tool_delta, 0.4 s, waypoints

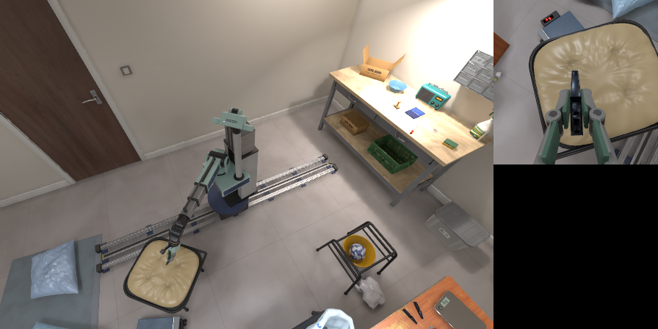R -518 1582 433, -30 82 -49, -85 0 52, 14. Base. Camera 2321, 0 79 61, 100 0 0

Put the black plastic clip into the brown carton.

R596428384505501493493
